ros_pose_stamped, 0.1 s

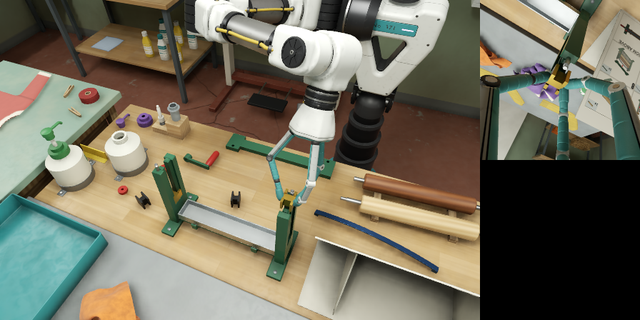R 627 -69 263, 45 -1 -89, -3 100 -3, 16, tips 0 -22 198, 4 10 196, -4 10 196. Base. Camera 1010 39 830, -57 -34 -75, -46 89 -5
pose: {position: {x: 0.6270, y: -0.0687, z: 0.2629}, orientation: {x: -0.020, y: 0.973, z: -0.012, w: 0.231}}
gripper: {position: 0.0160}
thumb: {thumb_x: 0.0000, thumb_y: -0.0222, thumb_z: 0.1983}
index: {index_x: 0.0037, index_y: 0.0097, index_z: 0.1959}
middle: {middle_x: -0.0043, middle_y: 0.0097, middle_z: 0.1957}
base: {forward: 0.0000, left: 0.0000, turn_left: 0.000}

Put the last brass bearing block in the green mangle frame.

pose: {position: {x: 0.6245, y: -0.0692, z: 0.2535}, orientation: {x: -0.019, y: 0.973, z: -0.013, w: 0.229}}
gripper: {position: 0.0217}
thumb: {thumb_x: 0.0000, thumb_y: 0.0097, thumb_z: 0.1872}
index: {index_x: -0.0189, index_y: -0.0112, index_z: 0.1820}
middle: {middle_x: 0.0181, middle_y: -0.0102, middle_z: 0.1818}
base: {forward: 0.0000, left: 0.0002, turn_left: 0.000}
